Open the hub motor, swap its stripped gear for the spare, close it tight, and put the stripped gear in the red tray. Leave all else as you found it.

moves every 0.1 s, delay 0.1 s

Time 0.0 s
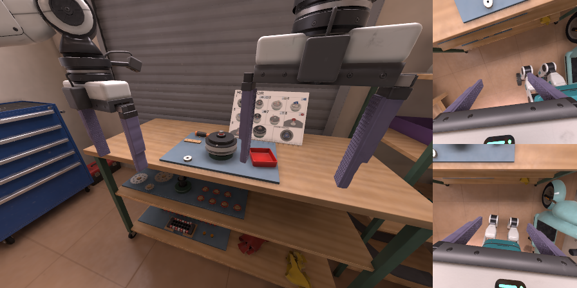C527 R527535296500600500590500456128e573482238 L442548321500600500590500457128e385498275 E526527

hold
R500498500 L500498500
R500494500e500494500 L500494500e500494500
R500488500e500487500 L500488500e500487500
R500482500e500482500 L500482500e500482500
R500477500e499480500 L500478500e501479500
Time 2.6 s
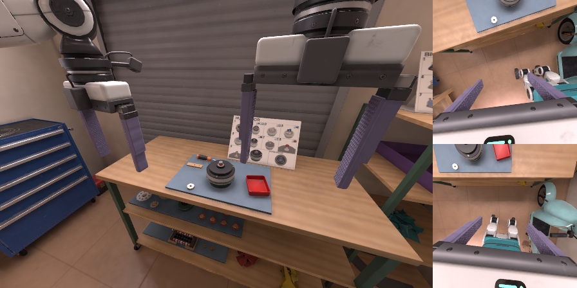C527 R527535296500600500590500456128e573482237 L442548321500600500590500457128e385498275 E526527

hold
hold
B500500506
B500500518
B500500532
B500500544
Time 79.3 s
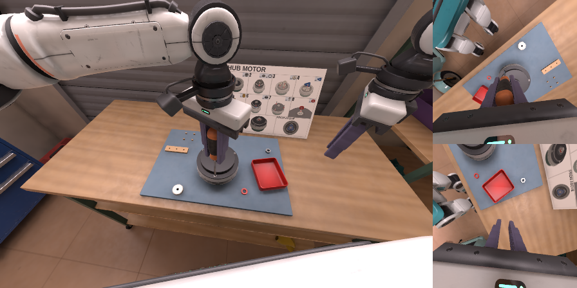C549 R577577309500600500561501579022e631530262 L498578306500600500420500561029e425515290 E492549

L500501500501453500500
L499501501500444500500e499490497
L499501501500442499500
L500501500500442500500e500490497
L500501500500443500500
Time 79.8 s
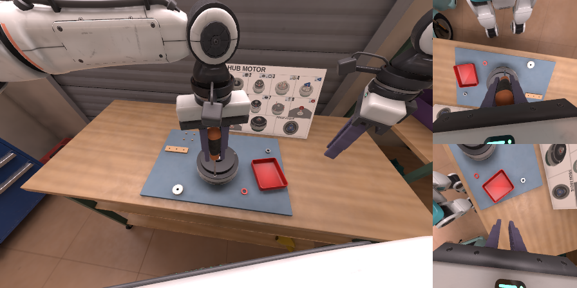C549 R577577309500600500561500579022e631530262 L498578306500600500404500473029e424512289 E492549

L500501500500443500500e502487496
L500501500500442500500
L500501499500442500500
L500501499500442500500e503486495
L500501500500443500500
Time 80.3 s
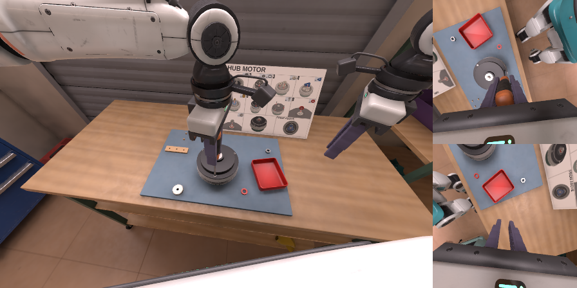C549 R577577309500600500561501579022e631530262 L498578305500600500481500402029e425506287 E492549

L501501500500443500500e505486494
L501501500500442500500
L501501500500442500500e505485493
L500501500500442500500
L500501500500442500500e506484492
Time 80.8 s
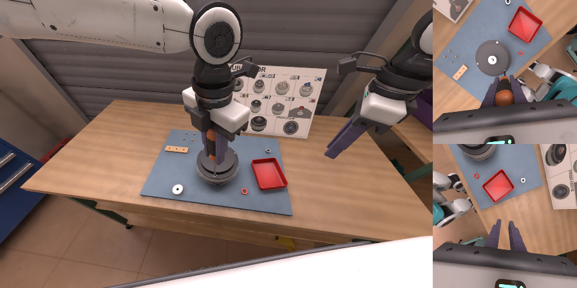C549 R577577309500600500561501579022e631530262 L498578305500600500579500439029e427497283 E492549

L501501500500443500500
L501501500500443500500e509483491
L501501500500442500500
L500501500501442500500e510483489
L500501500501443500500
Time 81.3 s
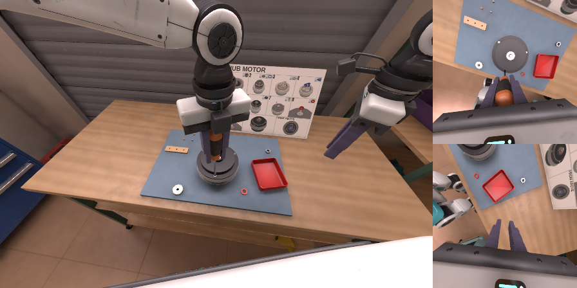C549 R577577309500600500561500579022e631530262 L498578305500600500590500544029e431489278 E492549

L500501501500447500500e512485488
L500501501500467500500
hold
L500501500501499500500
hold
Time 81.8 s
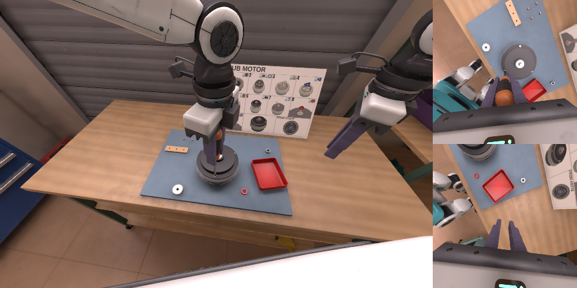C549 R577577309500600500561501579022e631530262 L498578305500600500546500589029e436482274 E492549

hold
L500499500
L500498500500505500500
L500498500500525500500
L500498500500546500500e490513510
L500499500500556500500
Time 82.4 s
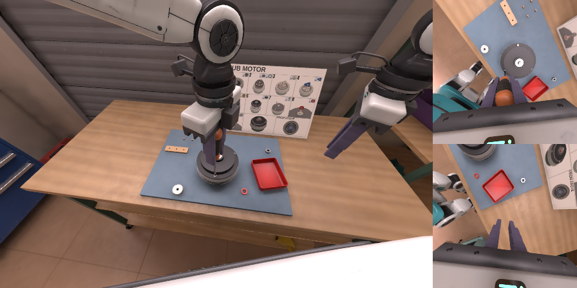C549 R576577309500600500561501579022e631530262 L498577305500600500560500580029e434484275 E492549

L500500500500558501500e491516511
L499500500500558501500
L500500500500557500500e492516510
L500500500500557500500
L499500500500558501500e494515508
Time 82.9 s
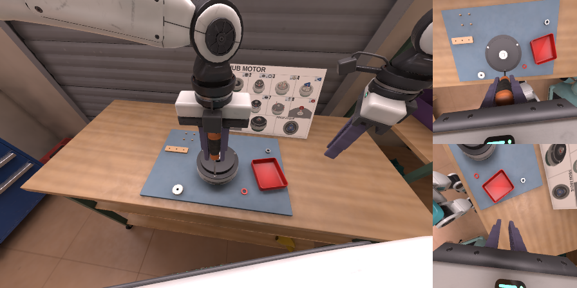C549 R576577309500600500561501579022e631530262 L498577305500600500598500483029e428493281 E492549

L499500500500558501500
L500499500500557500500e496514506
L500500501500557500500
L500500501500557500500e497513506
L500500500500558500500
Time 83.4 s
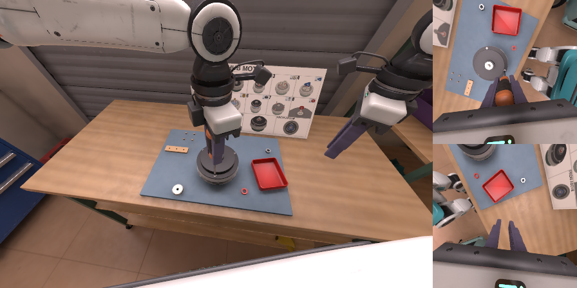C549 R577576309500600500561501579022e631530262 L498577305500600500528500404029e426501285 E492549

L500500500501558500500e498512505
L500500500501558500500
L500500500500557501500e500511504
L501500500500557501500
L501500501500558500500e500510503
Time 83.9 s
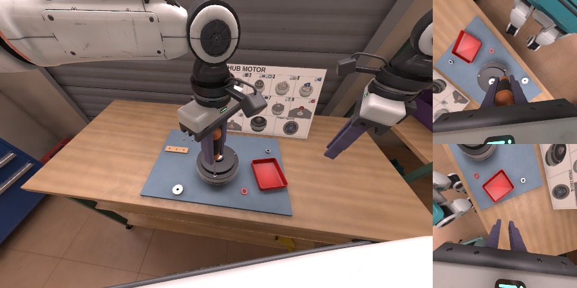C549 R577577309500600500561501579022e631530262 L498577305500600500427500432029e425509288 E492549

L500500500500558500500
L500500500500558500500
L501501500500558500500e500510503
L501501500500553500500
L500501500500533500500
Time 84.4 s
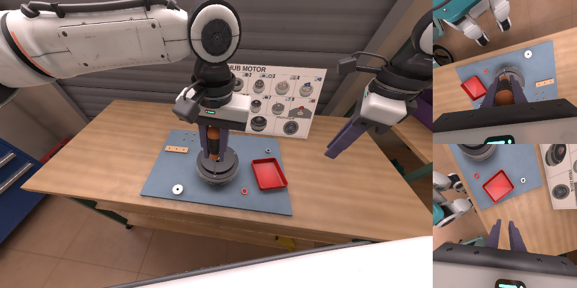C549 R577577309500600500561501579022e631530262 L498577306500600500407500536029e425515289 E492549

L500502500500507500500
L500502500500477500500e500496499
L500502500500453500500
L499501500500444500500e499489497
L499501500500442500500
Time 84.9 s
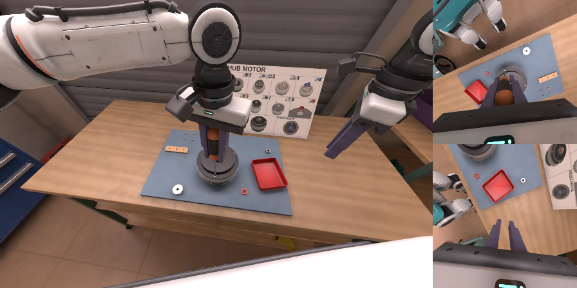C549 R577577309500600500561501579022e631530262 L498578306500600500402500518029e424514289 E492549

L500501500500442500500e501490497
L500501500500442500500
L500501500500442500500e501488496
L500501500500442500500
L500501499500443500500e502487496
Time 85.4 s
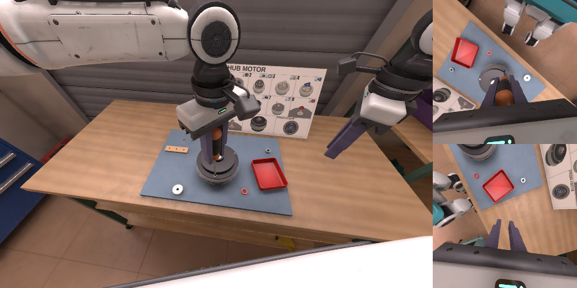C549 R577577309500600500561501579022e631530262 L498578306500600500441500419029e425508287 E492549

L500501499500443500500
L500501499500442500500e503487495
L500501500500442500500
L500501500500442500500e505486494
L500501500500442500500
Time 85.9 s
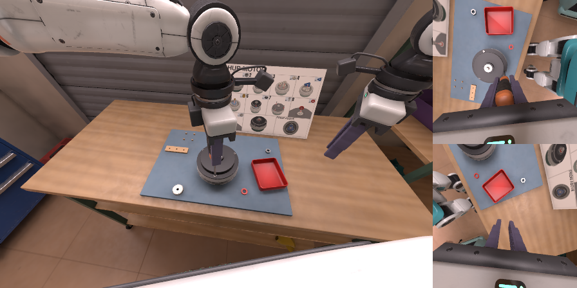C549 R577577309500600500561501579022e631530262 L498578305500600500535500407029e425502285 E492549

L500501500500443500500e506485493
L501501500500443500500
L501501500500442500500e508484492
L500501500500442500500
L500501500500442499500e508483490
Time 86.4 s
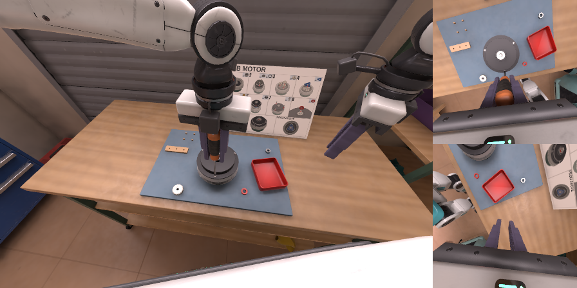C549 R577577309500600500561501579022e631530262 L498578305500600500600500490029e429493281 E492549

L500501500500442500500
L501501500500443500500e513483489
L500501500500447500500
L500501500500467500500
L500501500500489500500
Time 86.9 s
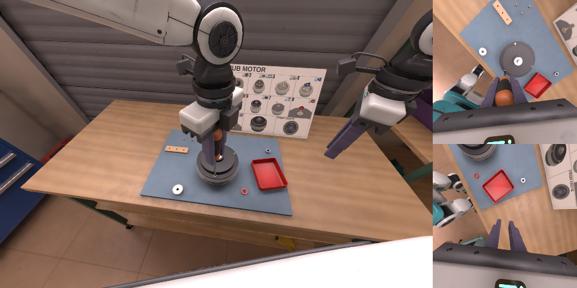C549 R576577309500600500561501579022e631530262 L498578305500600500555500584029e434484275 E492549

hold
hold
L500499500
L500498500500505500500
L500497500500525500500e496505504
L500498500500547500500
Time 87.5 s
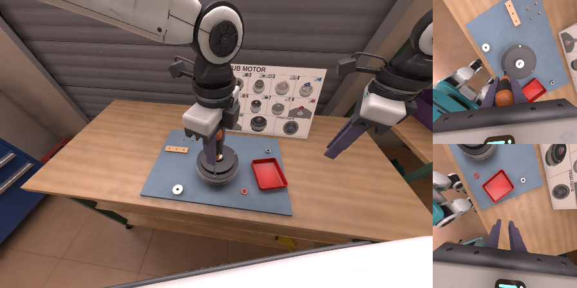C549 R576577309500600499561501579022e631530262 L498577305500600500549500587029e434484275 E492549

L500500500500556500500e490516511
L499500500500557501500
L500499500500557501500
L500500500500558500500e493516509
L499500500500558500500
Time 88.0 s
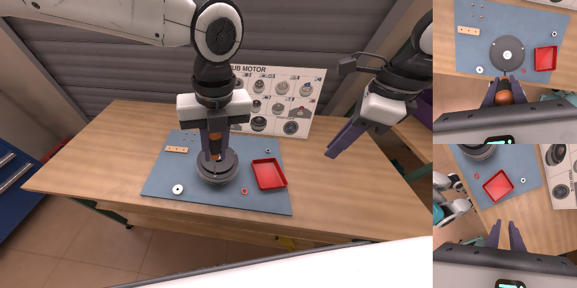C549 R577577309500600500561501579022e631530262 L498577305500600500600500505029e429492280 E492549

L499500500500557501500e494515508
L500500500500557501500
L500500500500558500500e496514506
L500500501500558500500
L500500501500557500500e497512505
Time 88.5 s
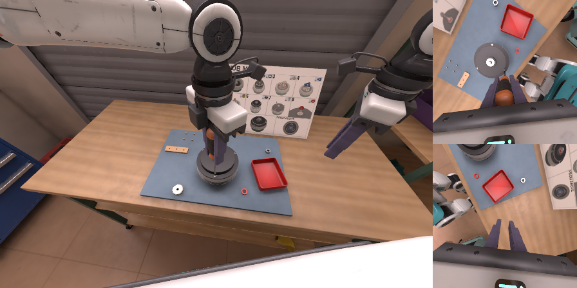C549 R577577309500600500561501579022e631530262 L498577305500600500549500413029e426501284 E492549

L500500500500557500500
L500500500501558500500
L500500500501558500500e499511504
L500500500500558501500
L501500500500558501500e501510504
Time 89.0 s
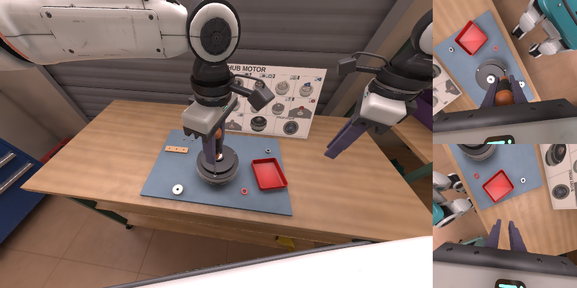C549 R577577309500600500561501579022e631530262 L498577305500600500443500417029e424508287 E492549

L501500501500557500500
L500500501500557500500e499510503
L500500500500558500500
L501500500500558500500e500509502
L501501499500554500500
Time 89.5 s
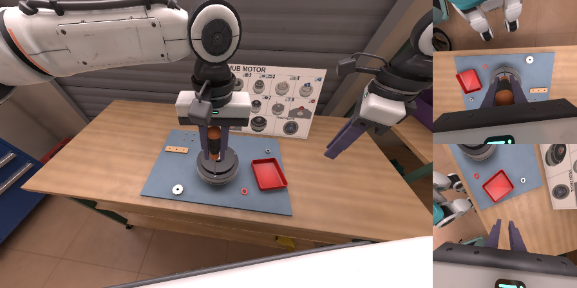C549 R577577309500600500561501579022e631530262 L498577306500600500401500514029e424514289 E492549

L500502500500533500500
L500502500500507500500
L500502500500477500500e500495499
L500502500500453500500
L499501500500444500500e498490497
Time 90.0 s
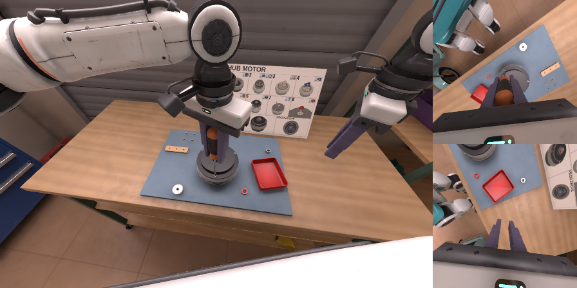C549 R577577309500600500561500579022e631530262 L498577305500600500412500548029e425516290 E492549

L499501500500442500500
L499501500500442500500
L500501500500442500500e501489497
L500501500500442500500
L500501500500443500500e501488496
